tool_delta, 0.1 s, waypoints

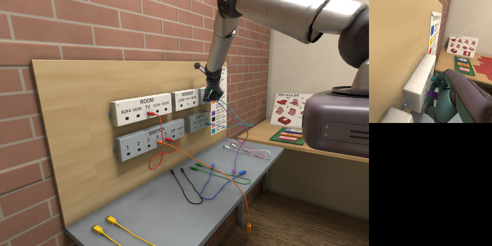R 112 164 1130, -37 86 37, 64 -5 76, 3, tips 16 35 106, 18 60 110, 6 45 63, -10 43 56, -22 41 51. Base. Camera 1278, -1 24 97, 100 4 0

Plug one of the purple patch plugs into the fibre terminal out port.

R501500501500502500499t500498500i500501500m500500500r500500500l500500500 B500500500
